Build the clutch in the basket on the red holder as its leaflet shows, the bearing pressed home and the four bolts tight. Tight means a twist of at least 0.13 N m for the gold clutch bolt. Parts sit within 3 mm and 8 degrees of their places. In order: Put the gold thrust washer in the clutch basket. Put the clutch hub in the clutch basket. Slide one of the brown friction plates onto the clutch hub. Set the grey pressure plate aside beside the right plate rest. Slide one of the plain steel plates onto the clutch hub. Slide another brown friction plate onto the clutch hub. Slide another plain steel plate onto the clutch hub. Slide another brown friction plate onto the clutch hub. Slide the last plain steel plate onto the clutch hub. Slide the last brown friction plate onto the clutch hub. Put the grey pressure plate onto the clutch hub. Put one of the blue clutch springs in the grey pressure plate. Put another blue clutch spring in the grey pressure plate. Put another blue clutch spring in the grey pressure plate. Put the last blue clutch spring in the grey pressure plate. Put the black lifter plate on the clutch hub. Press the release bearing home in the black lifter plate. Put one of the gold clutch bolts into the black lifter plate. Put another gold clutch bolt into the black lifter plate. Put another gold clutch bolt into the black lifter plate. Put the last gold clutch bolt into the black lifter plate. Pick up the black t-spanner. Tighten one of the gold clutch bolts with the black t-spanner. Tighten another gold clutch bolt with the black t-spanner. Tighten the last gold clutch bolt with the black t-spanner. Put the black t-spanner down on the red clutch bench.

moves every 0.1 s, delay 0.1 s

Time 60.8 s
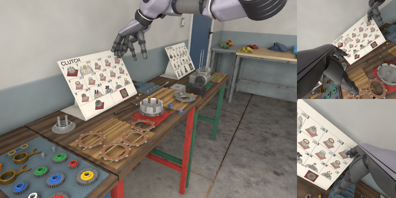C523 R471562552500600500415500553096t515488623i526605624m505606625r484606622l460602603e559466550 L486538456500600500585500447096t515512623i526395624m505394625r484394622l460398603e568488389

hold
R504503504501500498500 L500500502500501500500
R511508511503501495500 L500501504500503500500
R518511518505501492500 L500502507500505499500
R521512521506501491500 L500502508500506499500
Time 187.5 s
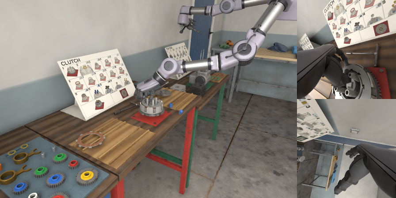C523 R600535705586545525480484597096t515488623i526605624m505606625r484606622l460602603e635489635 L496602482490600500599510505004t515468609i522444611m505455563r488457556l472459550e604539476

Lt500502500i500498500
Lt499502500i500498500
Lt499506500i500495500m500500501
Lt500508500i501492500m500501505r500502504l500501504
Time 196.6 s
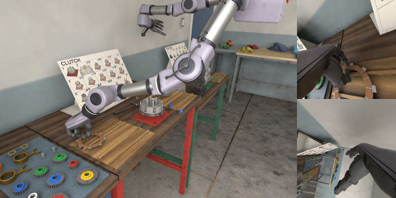C523 R527535646586545525480484597096t515488623i526605624m505606625r484606622l460602603e561489575 L434617426499600499599501488001t515467608i521446610m505457565r488459557l473461553e535542417

hold
L501496501m500499499r500498499l500499499
L501489501
L500480500
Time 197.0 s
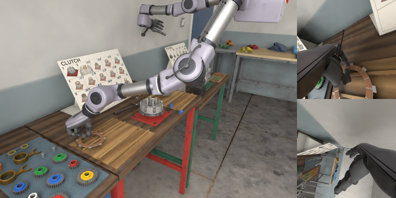C523 R527535646586545525480484597096t515488623i526605624m505606625r484606622l460602603e561489575 L435616426499600500599501488001t515467609i521446610m505456563r488458556l472460551e536542417

L500472499
L503466502500502500500
L509465508500505500500
L523474521501513500500
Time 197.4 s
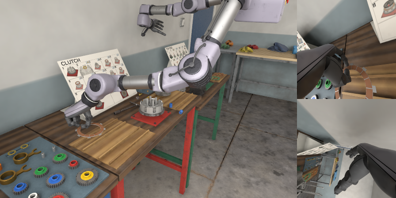C523 R527535646586545525480484597096t515488623i526605624m505606625r484606622l460602603e561489575 L436603427498600499599502486002t515467609i521446610m505456563r488457556l472459551e539540409

L536487532501521500500
L543492537501525500500
L543493538501526500500
L541492538502525500500
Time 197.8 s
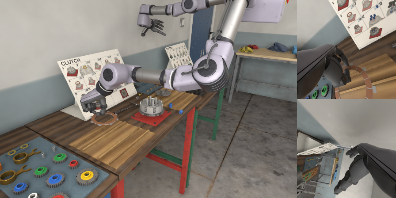C523 R527535646586545525480484597096t515488623i526605624m505606625r484606622l460602603e561490575 L451597440497600500591502458002t515467609i521446610m505456563r488457556l472459551e548540400

L542493538502525500500
L543493538502526500500
L543492538502526500500
L542492538502525500500
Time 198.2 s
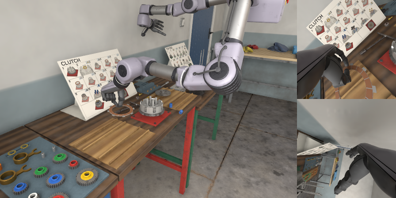C523 R527535646586545525480484597096t515488623i526605624m505606625r484606622l460602603e561490575 L469593456496600503569504428002t515467609i521446610m505456563r488457556l472459551e556541397

L542493539502526500500
L541493538502525499500
L542492539502526499500
L542492538502525499500
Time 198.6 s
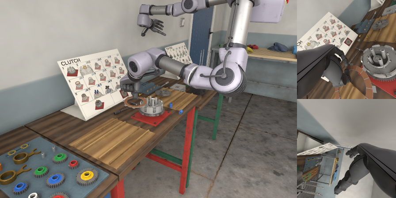C523 R527535646586545525480484597096t515488623i526605624m505606625r484606622l460602603e561490575 L487590472497600506538506408002t515467609i521446610m505456563r488457556l472459551e563545402

L541493538502525499500
L539495537502524499500
L535499533501522499500
L524508523501515499500
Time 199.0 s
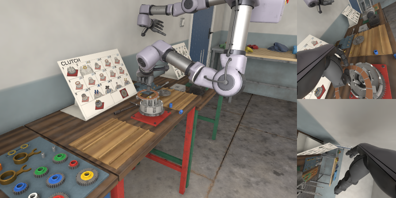C523 R527535646586545525480484597096t515488623i526605624m505606625r484606622l460602603e561490575 L504587488500600508504508400002t515467609i521446610m505456563r488457556l472459551e570552417

L511516511501507499500
L503513503
hold
hold
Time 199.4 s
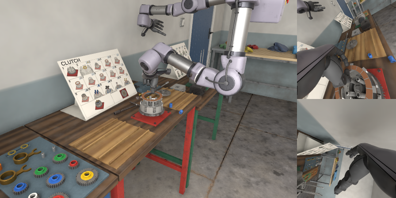C523 R527535646586545525480484597096t515488623i526605624m505606625r484606622l460602603e561489575 L509592492501600509494509401002t515467609i521446610m505456563r488457556l472459551e574554427

L500500501
hold
L500501500499500500500
L500502500498500501500
L500503501
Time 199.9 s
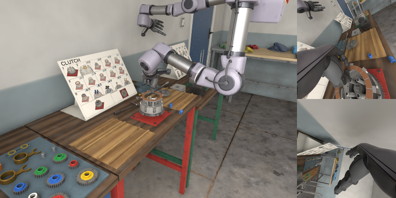C523 R527535646586545525480484597096t515488623i526605624m505606625r484606622l460602603e561489575 L509592492501600508494509401002t515467609i521446610m505456563r488457556l472459551e574555427

L500504500
L500505500
L500505500
L500505500
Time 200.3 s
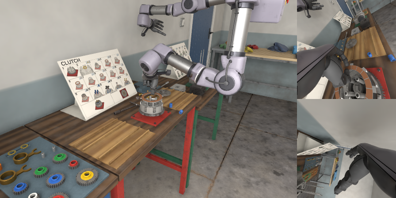C523 R527535646586545525480484597096t515488623i526605624m505606625r484606622l460602603e561489575 L509594492501600507494507400002t515467609i521446610m505456563r488457556l472459551e575555429

L500505500
L500506500
L500505500
L500505500
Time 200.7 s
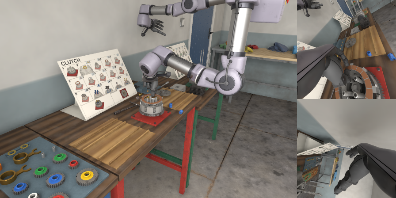C523 R527535646586545525480484597096t515488623i526605624m505606625r484606622l460602603e561489575 L509596492501600507494507400002t515467609i521446610m505456563r488457556l472459551e575555429

L500505500
L500506500
L499505500
L500505500
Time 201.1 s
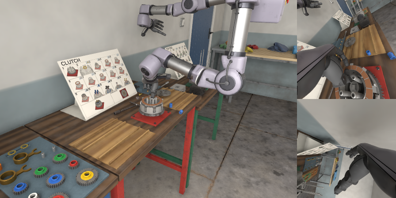C523 R527535646586545525480484597096t515488623i526605624m505606625r484606622l460602603e561489575 L509599493501600507494507400002t515467609i521446610m505456563r488457556l472459551e576555429

L500505500
L500506500
L499505500
hold
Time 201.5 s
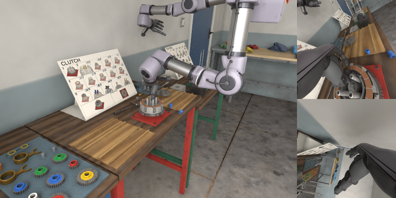C523 R527535646586545525480484597096t515488623i526605624m505606625r484606622l460602603e561489575 L509601492501600507494507400002t515467609i521446610m505456563r488457556l472459551e576555429

hold
L500500500
hold
Lt502491497i499508496
Lt501497499i500503499
Lt500501500i500499500
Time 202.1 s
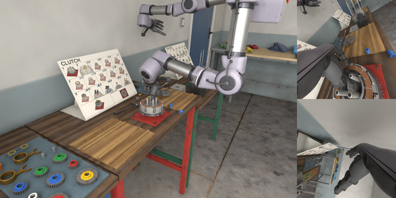C523 R527535646586545525480484597096t515488623i526605624m505606625r484606622l460602603e561489575 L509602492501600507494507400002t515467609i521446610m505456563r488457556l472459551e576555429

hold
Lt500502500i500498500
Li500498500
Lt500504500i501497500
Lt500507500i501493500m500501503r500501503l500501502
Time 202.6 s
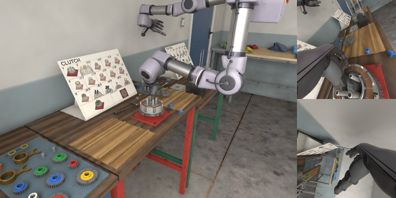C523 R527535646586545525480484597096t515488623i526605624m505606625r484606622l460602603e561489575 L509602493501600507494507400004t515469609i522444610m505456563r488457556l472459551e576555429

Li501493500m500500506r500503506l501502505
Lt500502500m500500506r500503507l501503505
Lt500499500m500500506r500501506l500502505
Lt500497500m500500505r500500504l500501504
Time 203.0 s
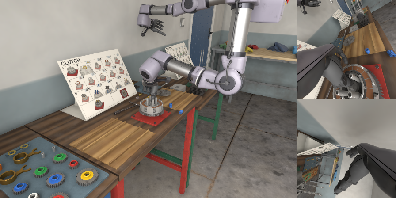C523 R527535646586545525480484597096t515488623i526605624m505606625r484606622l460602603e561489575 L509602493501600507494507400013t515475609i522437610m505456568r489460561l473462555e576555429

Lm500500504r500500503l500500503
hold
hold
L500490500m500500501
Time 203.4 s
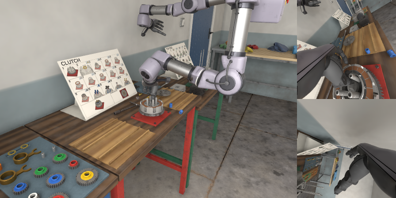C523 R527535646586545525480484597096t515488623i526605624m505606625r484606622l460602603e561489575 L509602493501600507494507400011t515472609i522437610m505456574r489460566l473463559e576555429

L500480500t500502500i500498500
L500474500t500505500i500494500
L500474500
L500474501
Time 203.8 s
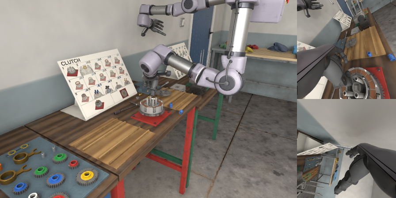C523 R527535646586545525480484597096t515488623i526605624m505606625r484606622l460602603e561489575 L509593492500600507494507400016t515475609i523433610m505456574r489460566l473463559e575555429

L500479501
L500487500
hold
hold
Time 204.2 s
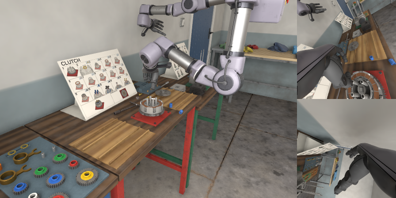C523 R527535646586545525480484597096t515488623i526605624m505606625r484606622l460602603e561489575 L509585493500600507494507400018t515477609i523431610m505456574r489460566l473463559e574555428

hold
B499497500
B495490500
B491479500
B486468500
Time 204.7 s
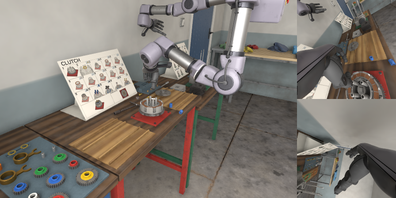C523 R528535647586545525480484597096t515488623i526605624m505606625r484606622l460602603e563489576 L510585493500600507494507400018t515477609i523431610m505456574r489460566l473463559e575555429

B482458500
B478451499
B476446499
B474441500
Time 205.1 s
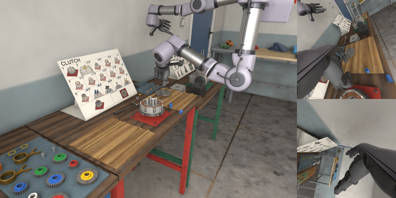C523 R544535657586545525480484597096t515488623i526605624m505606625r484606622l460602603e578490587 L526586504501600507494507400018t515477609i523431610m505456574r489460566l473463559e590555439

B473440500
B474441500
B475443500
B477447500
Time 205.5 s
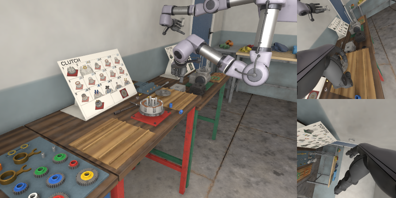C523 R567535673586545525480484597096t515488623i526605624m505606625r484606622l460602603e601489602 L549586519501600507493507400018t515477609i523431610m505456574r489460566l473463559e613555455

B479454499
B483463499
B488473500
B493484500
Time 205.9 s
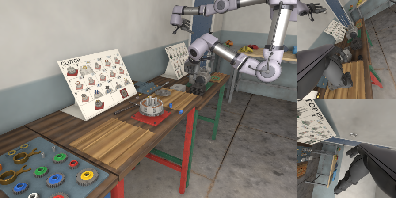C523 R586535686586545525481484597096t515488623i526605624m505606625r484606622l460602603e620489615 L568586532501600507493507400018t515477609i523431610m505456574r489460566l473463559e632555467

B497493500
hold
hold
hold
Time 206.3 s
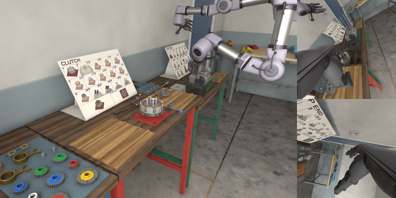C523 R590535688586545525480484597096t515488623i526605624m505606625r484606622l460602603e624489617 L572586535501600507493507400018t515477609i523431610m505456574r489460566l473463559e636555470

hold
hold
hold
L490504504500499500500
